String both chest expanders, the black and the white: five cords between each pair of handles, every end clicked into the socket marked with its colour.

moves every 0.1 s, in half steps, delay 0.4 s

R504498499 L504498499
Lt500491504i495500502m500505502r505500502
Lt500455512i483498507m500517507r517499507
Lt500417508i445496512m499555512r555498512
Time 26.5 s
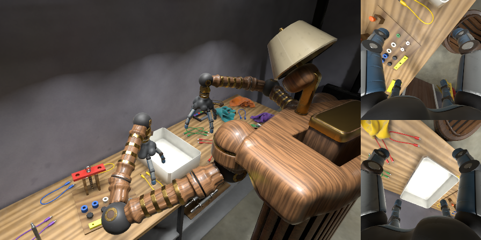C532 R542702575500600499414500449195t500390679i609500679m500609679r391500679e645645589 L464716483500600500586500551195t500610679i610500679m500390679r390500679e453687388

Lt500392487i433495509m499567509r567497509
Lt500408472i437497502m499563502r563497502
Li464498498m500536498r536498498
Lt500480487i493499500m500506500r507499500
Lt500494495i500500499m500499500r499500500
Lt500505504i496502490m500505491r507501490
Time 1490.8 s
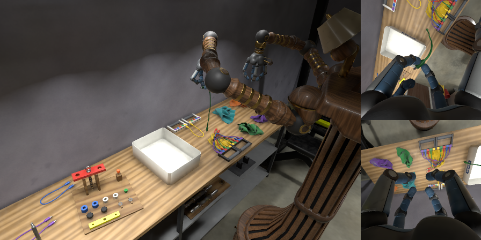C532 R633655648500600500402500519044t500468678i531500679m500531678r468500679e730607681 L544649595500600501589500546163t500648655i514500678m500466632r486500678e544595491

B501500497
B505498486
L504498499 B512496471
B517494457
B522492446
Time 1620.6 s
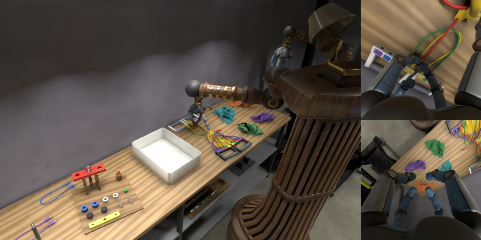C532 R694655694499600500422500562044t500468678i531500679m500531678r468500679e796607679 L546771678499600500564501423163t500648655i512500676m500466632r493501674e529652587

L477496497503482504500e500500498
L477496497503482504500e500502498
L477496497503480504500e499502496
L477496495503480504500e499502496
L477496495503480504500e500502498
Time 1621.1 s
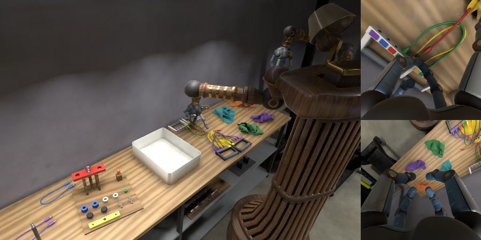C532 R694655694499600500422500562044t500468678i531500679m500531678r468500679e796607679 L539771678497600502576504435163t500648655i511500676m500466632r494500674e528651585

L477496495503480504500e500504500
L477498493503480504500e500504502
L477496493503480504500e500502500
L479498493500480502500e503506504
L479498493500480502500e503504504
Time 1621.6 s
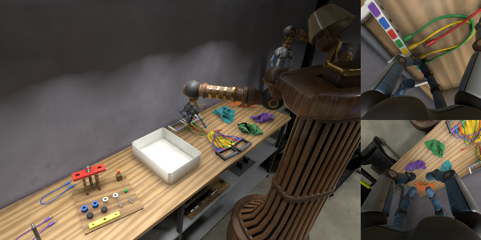C532 R694655694499600500422500562044t500468678i531500679m500531678r468500679e796607678 L532770677493600503587507451163t500648655i511500676m500466632r494500674e527650583

L479498493501480504500
L478498491501478504500
L479496493501478504500
L479498493501480504500
L479498493500480502500
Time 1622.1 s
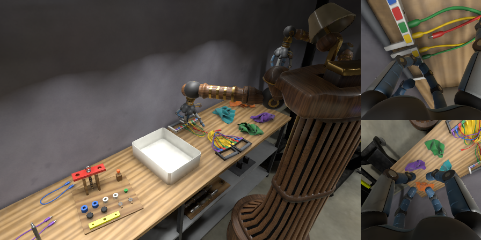C532 R694655694499600500422500562044t500468678i531500679m500531678r468500679e796607679 L524770676490599502595510471163t500648655i511500676m500466632r494500674e527650581

L478496491502478502500
L478496491503478504500e501502508
L476498491501480504500e503496510
L481496495500482502500e503502508
L485496496500486502500
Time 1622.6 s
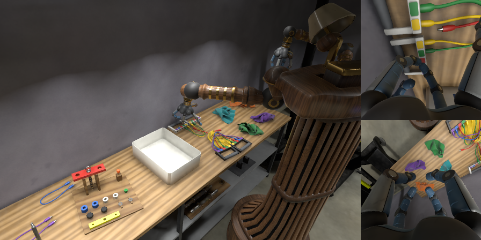C532 R694655694499600500422500562044t500468678i531500679m500531678r468500679e796607679 L517770674488599501599513492163t500648655i511500676m500466632r494500674e526651580

L493498495500492502500
hold
hold
hold
hold
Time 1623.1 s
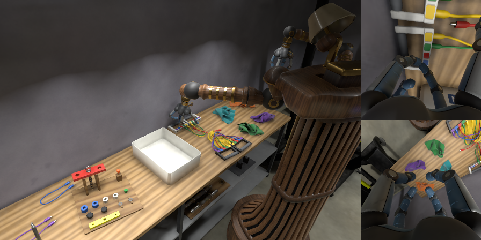C532 R694655694499600500422500562044t500468678i531500679m500531678r468500679e796607679 L512770673486599499599514506163t500648655i511500676m500466632r494500674e526651580

hold
L502498500
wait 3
Rt500503501i500500501m500500501r500500501
Rt500516500i495502501m500500505r505501501
Rt500541493i504503509m499500509r497502509
Rt500552483i503505510m499497507r497503510
Rt500543481i501504507m499499505r500503507
Rm500501503
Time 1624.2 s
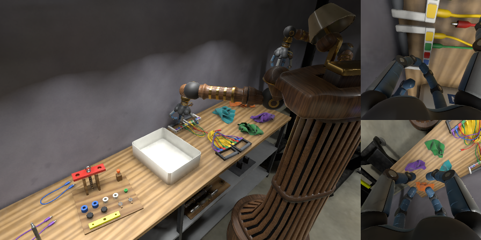C532 R694655694499600500422500562043t500469679i532500679m500532679r468500679e796607679 L512770673485599499599515507163t500648655i511500676m500466632r494500674e526651580

Rt500509493i495501500m500499501r504501500
Rt500502498i496500499m500496499r503500499
Rt500499501i494498491m500491490r509499491
Rt500487510i495496471m500492472r505497471
Rt500480513i504495452m501499452r496497451
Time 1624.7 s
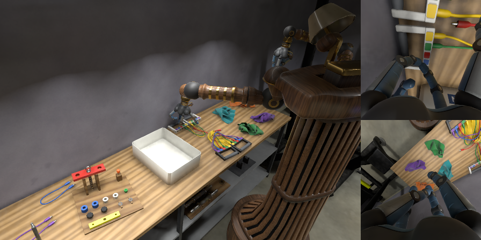C532 R694655694499600500422500562000t500526663i534505689m499534689r467503689e796607679 L512770673485599499599515507163t500648655i511500676m500466632r494500674e526651580

Rt500471518i510497458m501505451r488498458
Rt500475516m501498462
Rt500487507m500502483
Ri504500496m500503496r496499496
Ri503500496m500502498r498499495
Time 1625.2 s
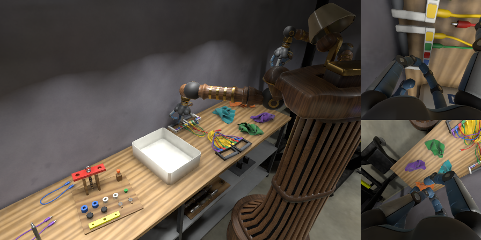C532 R694655694499600500422500562000t500525662i522502661m499535671r479501661e796607679 L512770673485599499599515507163t500648655i511500676m500466632r494500674e526651580

Rt500486505i493500502r507500502
Rt500486505i494500503r506500503
Rt500486504i505500506r495500506
Rt500490501i510500508r490500508
Rt500478505
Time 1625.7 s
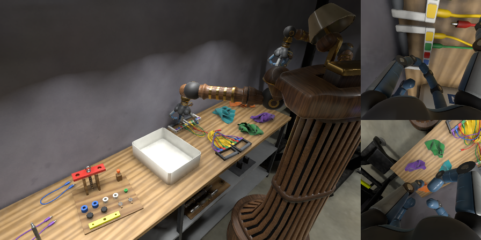C532 R694655694499600500422500562015t500500678i534500634m500534632r466500634e796607679 L512770673485599499599515507163t500648655i511500676m500466632r494500674e526651580

Rt500472506i505500506r495500506
Rt500470505i504499505r496500505
Rt500469503i503499505r497500505
Rt500469500i503500505r497500505
Rt500469498i503500505r497500505
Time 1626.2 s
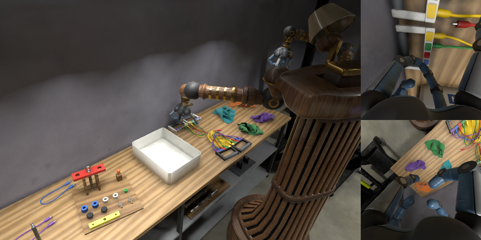C532 R694655694499600500422500562037t500478684i538501644m500534632r462500643e796607679 L512770673485599499599515507163t500648655i511500676m500466632r494500674e526651580

Rt500471496i503500505r497500505
Rt500472493i503500505r497500505
Rt500472491i503500505r497500505
Rt500471489i504500505r497500505
Rt500472487i504500504r496500504
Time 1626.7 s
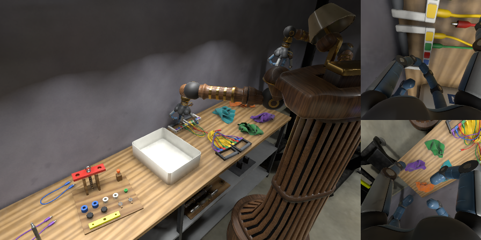C532 R694655694499600500422500562088t500427689i542500651m500534632r458500651e796607679 L512770673485599499599515507163t500648655i511500676m500466632r494500674e526651580

R506500499t500473485i504500504r496500504
Rt500474483i504500504r496500504
Rt500479484i504500504r496500504
Ri504500504r496500504
Ri504500504r496500504
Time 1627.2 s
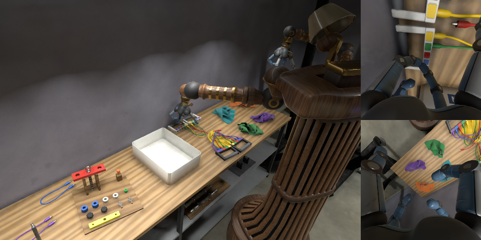C532 R694655694499600500422500562134t500381676i548500659m500534632r452500659e796607679 L512770673485599499599515507163t500648655i511500676m500466632r494500674e526651580

Ri504500504r496500504 Li509500503r489500505
Ri504500504r496500504 Lr488500505
Ri505500504r495500504 Lr488500505
Ri505500503r495500503 Lr493500502
Ri505500503r495500503
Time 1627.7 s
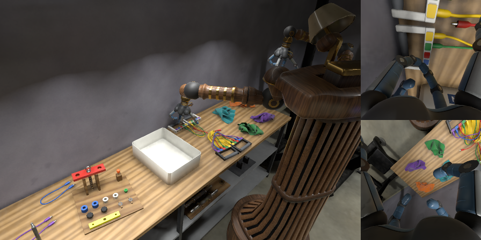C532 R695655694499600500422500562163t500352655i554500665m500534632r446500665e796607678 L512770673485599499599515507163t500648655i511500676m500466632r494500674e526651580

Ri505500503r495500503
Ri505500503r495500503
Ri505500503r495500503
Ri505500503r495500503
Ri505500502r495500503
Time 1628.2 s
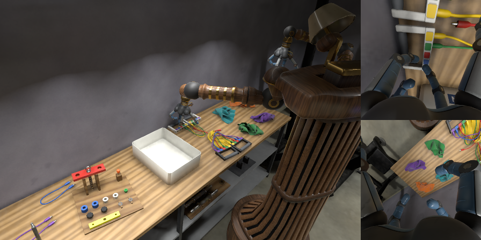C532 R695655694499600500422500562163t500352655i561500671m500534632r439500671e796607678 L512770673485599499599515507163t500648655i520500679m500466632r481500679e526651580

Ri506500502r494500502
Ri506500502r494500502
Ri506500502r494500502
R501498496i505500502r494500502 L504496499
R496502488i505500501r495500501 L512496498500508500500
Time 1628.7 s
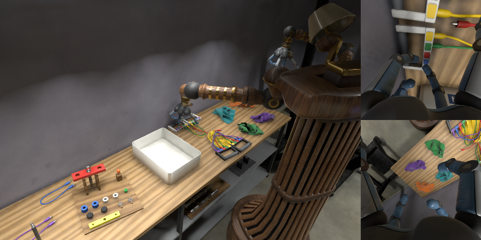C532 R695655694499600500422500562163t500352655i570500676m500534632r430500676e796607678 L512770673485599499599515507163t500648655i520500679m500466632r480500679e526651580

R487508478i503500501 L522496499498518498500
R470516460500502500500 L528498500497524496500
R457522444500504500500 L533498503499528494500
R445528431500504500500e450492518 L533498501499530494500e503500508
R440530424500504500500e442490519 L535496501497530494500
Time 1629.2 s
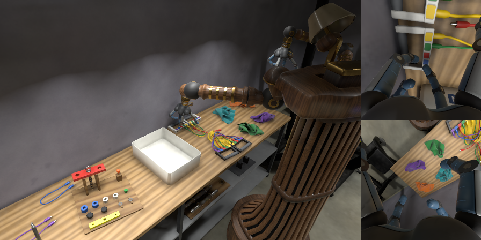C532 R694655693499600500422500562163t500352655i578500678m500534632r421500679e796607679 L513770673485599499599515504163t500648655i520500679m500466632r480500679e526651580

R438532420500504502500e434494520 L535496501497530494500
R440532420498504502500e430500520 L535496501497530494500
R440532420e424498517 L537496503499528494500
R438532422498504502500 L537496503499528496500
R438532420 L535498501497530496500
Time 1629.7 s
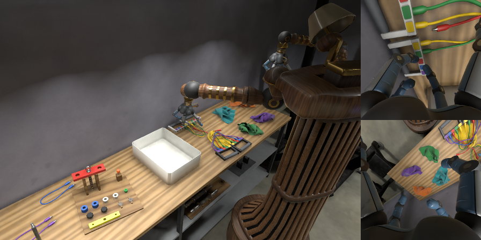C532 R681662678500600500424500565163t500352655i580500679m500534632r420500679e784605683 L521770673490599501597510478163t500648655i520500679m500466632r480500679e526650580

R438532420500504502500 L535496501497530494500
R438530422500504502500e400536519 L535498503497530494500
R438532422498504502500e399544517 L533498503497528494500
R440536424 L531498502499524494500
R442538424500502500500 L524496500499520496500
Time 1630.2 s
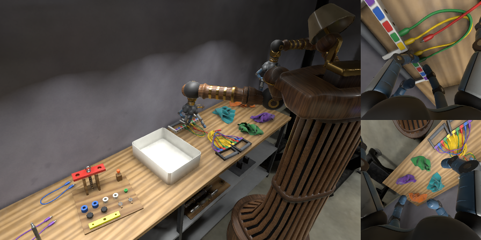C532 R663671656500600500426500568163t500352655i580500679m500534632r420500679e762603687 L531770674495600501587505450163t500648655i520500679m500466632r480500679e526650581

R443546430500504502500 L514496500
R448556439 L508496499500504500500
R456568452e430534492
R464576463498500502500e440538493
R472582472e451548497
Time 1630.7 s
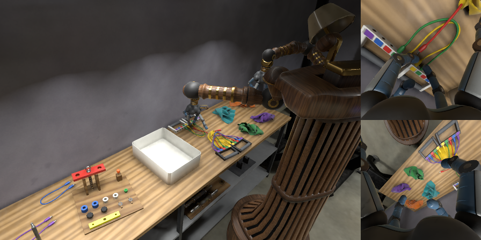C532 R645681635501600500429500570163t500352655i580500679m500534632r420500679e733608688 L539770675500600500572500430163t500648655i520500679m500466632r480500679e527651582

R479586479e462552500
R482588485e465556499
R482588487e467556497
R482588488500500502500e469558496
R482588488e471556494
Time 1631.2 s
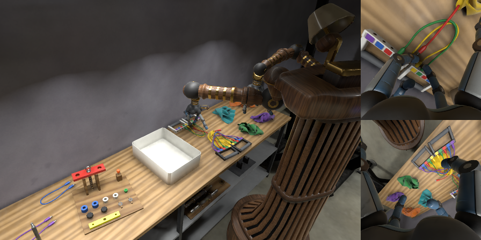C532 R632701622501600500430501572163t500352655i580500679m500534632r420500679e713617686 L539770675500600500570500429163t500648655i520500679m500466632r480500679e527651583

R482588488e471558492
R482590487e470558490
R482588487e472556490
R482590487e474560486 Le500510502
R482588488e473560484
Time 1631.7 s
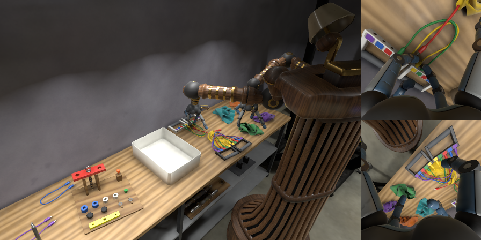C532 R626726618501600500430501572163t500352655i580500679m500534632r420500679e703632684 L539770675500600500570500429163t500648655i520500679m500466632r480500679e527651582

R480584487e475560481
R484584486e477556481
R486576488e479550481
R489554492e486538486
R493532495
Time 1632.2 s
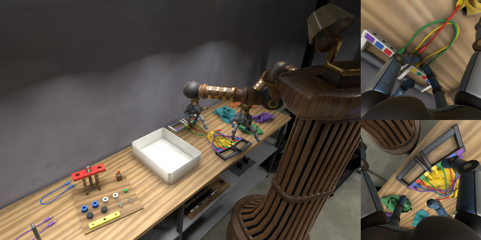C532 R620752614501600500430501572163t500352655i580500679m500534632r420500679e694648680 L539770675500600500570500429163t500648655i520500679m500466632r480500679e527651582

R500514498
R502502500
hold
hold
hold
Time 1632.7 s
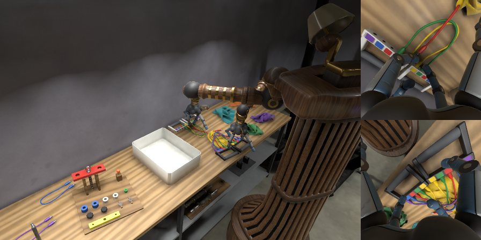C532 R616769611501600500430501572163t500352655i580500679m500534632r420500679e688659675 L539770675500600500570500429163t500648655i520500679m500466632r480500679e527651583

hold
hold
hold
hold
hold
R502498500
hold
hold
hold
Li497500500r502500500
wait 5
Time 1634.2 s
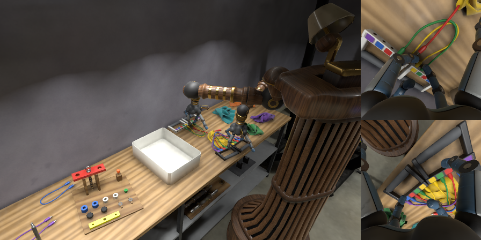C532 R616770612500600500430500572163t500352655i580500679m500535632r420500679e689660675 L539770675500600500570500429163t500648655i520500679m500466632r480500679e527651583

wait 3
R504508497 L508504497
R503518495 L515512494500498500500
R505524493 L523520493e506514511
R505526493 L525526490e506516513
R503524495 L521526491
R504522497 L517524491500498500500
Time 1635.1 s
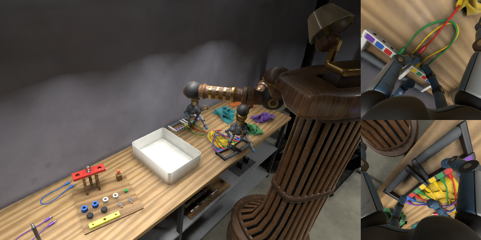C532 R616771612500600500430500572163t500352655i580500679m500534632r420500679e689660675 L540770675500600500570500429163t500648655i517500679m500466632r482500679e527651583

R502518500 L511520494
R502518500 L506518497
R502514500 L499512496
R502510500 L497506494
R504506499 L497504494
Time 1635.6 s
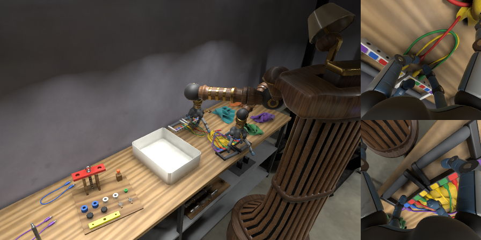C532 R617778611500600500430500572163t500352655i580500679m500534632r420500678e688665674 L545777673500600500572500430163t500648655i517500679m500466632r482500679e528655584

Re498498500 L499502494
R502498498 L499502494
L497504494
L497504494
L497506492
